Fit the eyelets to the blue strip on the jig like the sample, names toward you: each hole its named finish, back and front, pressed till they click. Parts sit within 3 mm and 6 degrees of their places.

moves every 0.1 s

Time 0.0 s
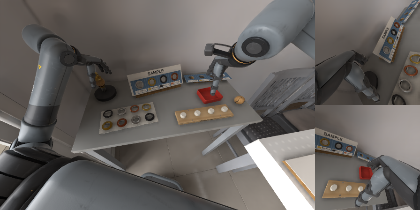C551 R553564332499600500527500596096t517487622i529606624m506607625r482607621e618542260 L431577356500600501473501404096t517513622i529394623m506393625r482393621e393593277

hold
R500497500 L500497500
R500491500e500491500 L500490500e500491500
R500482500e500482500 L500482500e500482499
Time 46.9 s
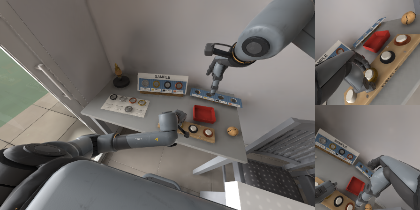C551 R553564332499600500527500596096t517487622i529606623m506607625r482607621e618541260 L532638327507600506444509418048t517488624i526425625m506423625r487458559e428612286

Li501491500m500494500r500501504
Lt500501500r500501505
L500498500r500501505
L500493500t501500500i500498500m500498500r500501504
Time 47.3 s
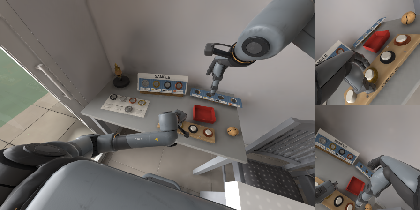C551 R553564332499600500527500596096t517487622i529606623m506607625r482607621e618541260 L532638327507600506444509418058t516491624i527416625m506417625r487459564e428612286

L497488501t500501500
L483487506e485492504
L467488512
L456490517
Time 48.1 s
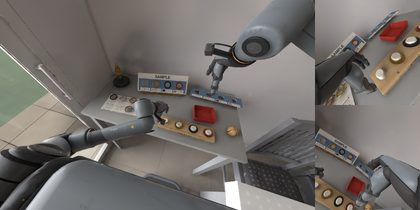C551 R553564332499600500527500596096t517487622i529606623m506607625r482607621e618542260 L503630338506600505449507414060t517492624i527415625m506415625r487460566e405602282

L450500520498488502500e473483487
L450500519498488502500
L449501519497487503500
L449502520497487503500
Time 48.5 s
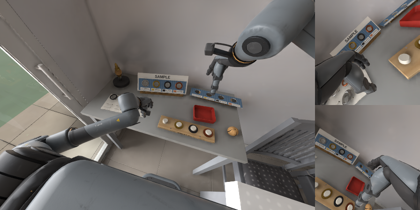C551 R553564332499600500527500596096t517487622i529606623m506607625r482607621e618541260 L481630347503600502465503406060t517492624i527415625m506415625r487460566e395595275

L450503520498488503500
L450504519499492502500
L450505519
L453506518
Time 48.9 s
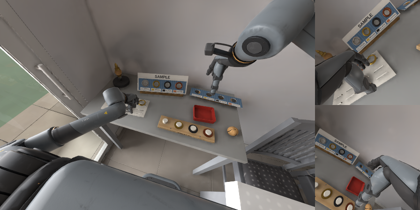C551 R553564332499600500527500596096t517487622i529606623m506607625r482607621e618541260 L462632354500600500476500403060t517492624i527415625m506415625r487460566e387588269

L459506516e487482490
L471504511
L482503507
L492502503
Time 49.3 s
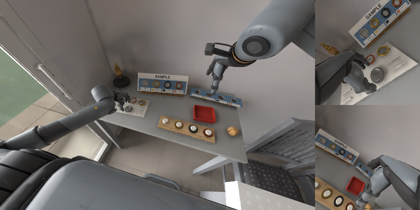C551 R553564332499600500527500596096t517487622i529606623m506607625r482607621e618541260 L446634361500600500476500403060t517492624i527415625m506415625r487460566e383582266

L498500500500499500500
hold
L500500500
L501501500
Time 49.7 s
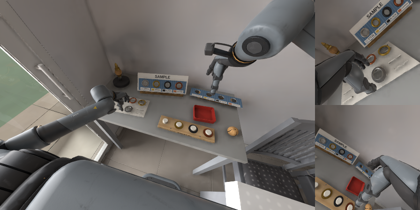C551 R553564332499600500527500596096t517487622i529606623m506607625r482607621e618541260 L445634361500600500477500403060t517492624i527415625m506415625r487460566e383582266

L504502499
L507503498500501500500
L510506498
L512509497500501500500
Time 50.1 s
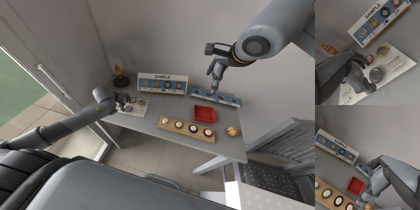C551 R553564332499600500527500596096t517487622i529606623m506607625r482607621e618541260 L447635360500600500476500403060t517492624i527415625m506415625r487460566e384584266

L509511498500501500500
L505512499
L502510499
L500508499t500497500m500503500
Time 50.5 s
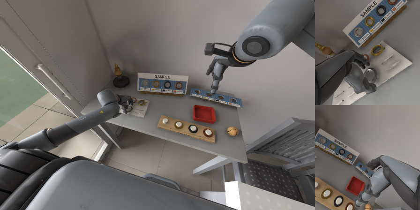C551 R553564332499600500527500596096t517487622i529606623m506607625r482607621e618541260 L450640360500600500475500403060t517492624i527415625m506415625r487460566e386587267

L499505500500499500500t500495500i500503500m500505500
L500502500500498500500t500495500m500505500
L500500500500497500500t500495500i500503500m500505500
L500499500t500496500i500504500m500505500
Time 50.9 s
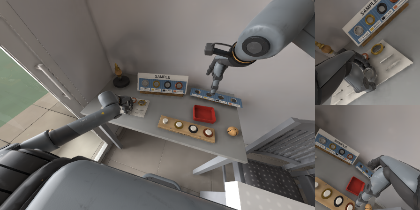C551 R553564332499600500527500596096t517487622i529606623m506607625r482607621e618541260 L450642360500600500478500402052t517487624i527418625m506420625r487460566e386588266

L500499500500499500500t500501500m500500499
Li500505500
Li500505500
Lt500498500i500501499
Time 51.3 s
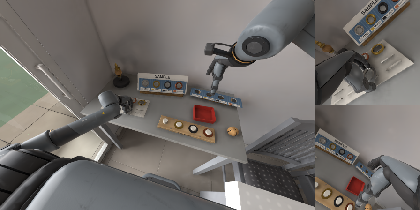C551 R553564332499600500527500596096t517487622i529606623m506607625r482607621e618541260 L450642360500600500479500402051t516489624i526422625m506420624r487460566e387588266

R501500500 L500499500t501493499i500501499m500502500r500500499
R503503503 L500493500t501492499i500502499m500503500r500500497
R508507507 L502486499
R515514515500501500500 L513481495t500495500i500505500m500503500r500500497
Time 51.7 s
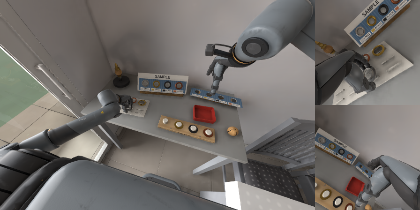C551 R555565334499600500527500596096t517487622i529606623m506607625r482607621e619542260 L451639359500600500479500402049t517487623i526421624m506421624r487460564e386587267

R522521521 L526478489r500500497
R528525526500501500500 L538482485r500500497
R531528529500501500500 L547487482500502500500
R531528530500501500500 L550493480500509500500t501493500i500503500r500499498
